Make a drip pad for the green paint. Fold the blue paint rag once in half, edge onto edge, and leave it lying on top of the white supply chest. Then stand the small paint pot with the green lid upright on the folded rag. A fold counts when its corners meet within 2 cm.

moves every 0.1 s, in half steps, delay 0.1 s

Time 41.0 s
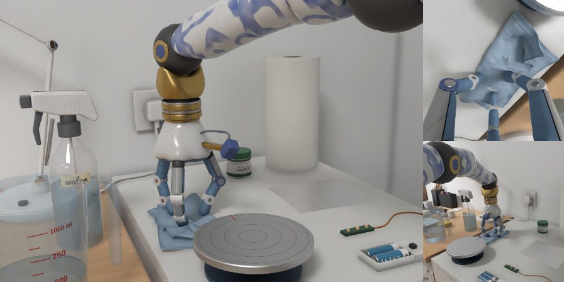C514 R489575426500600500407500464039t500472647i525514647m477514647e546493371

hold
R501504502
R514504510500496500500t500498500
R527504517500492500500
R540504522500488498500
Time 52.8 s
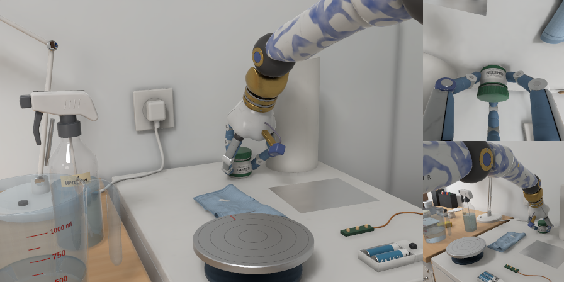C514 R512571480476586545403475497044t500469646i526516646m475514645e565493384

Rm514492495
Ri484487493m509496497
Ri484486493
hold
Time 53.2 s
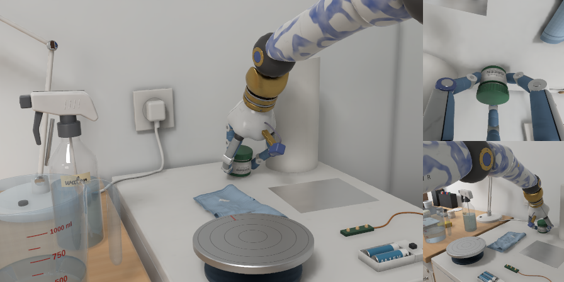C514 R512571480476586545403475497041t500469646i525517646m478512645e565493384

R500498500
R501486496i485485493
R502470490
R502454474498500500500
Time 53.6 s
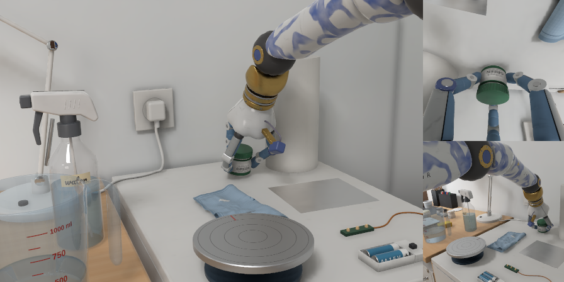C514 R512568479476586545403475497041t500469646i525516646m478512645e565490383

R501450453496500499500
R499464423495500497500i485485493
R497484398491500496500
R494494385489500495500
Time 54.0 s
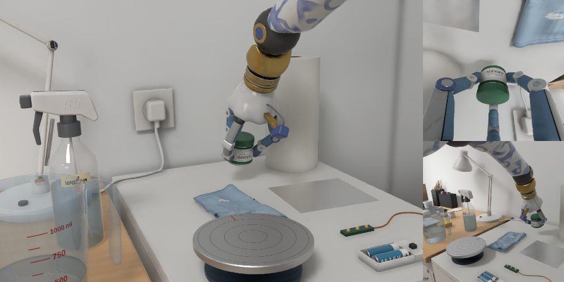C514 R512561465477588542403476498041t500469646i526516647m479512645e565470376

R490498384489500495500t500514495i485484492m508496497
R489498386489500493500
R490500390489500493500
R493508405491500496500
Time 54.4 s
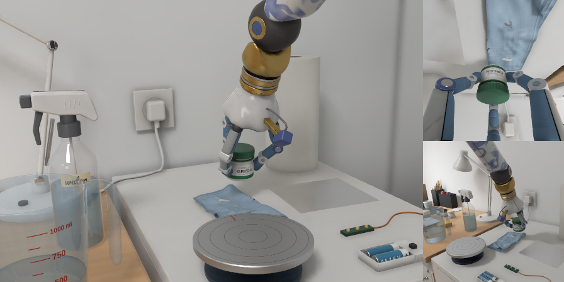C514 R510561441481591536402480499041t500469646i526515647m479513645e562456365

R494520426493500496500
R497530456495500497500i485484492m506496497
R499532481
R499522496
